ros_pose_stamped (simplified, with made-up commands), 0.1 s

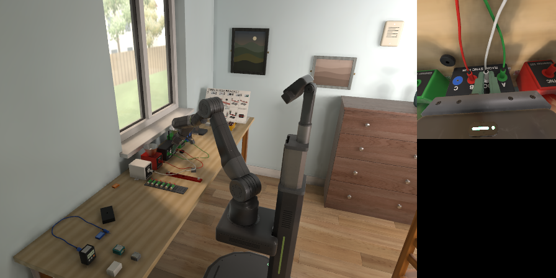R 632 -347 60, 47 0 -88, 0 100 0, 11. Base. Camera -172 1144 870, 32 -86 -40, -94 -35 1
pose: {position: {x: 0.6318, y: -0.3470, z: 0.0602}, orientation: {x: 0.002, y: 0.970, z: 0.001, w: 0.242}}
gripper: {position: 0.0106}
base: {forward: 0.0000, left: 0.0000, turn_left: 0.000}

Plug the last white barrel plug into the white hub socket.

pose: {position: {x: 0.6337, y: -0.3468, z: 0.0603}, orientation: {x: 0.001, y: 0.968, z: 0.000, w: 0.249}}
gripper: {position: 0.0001}
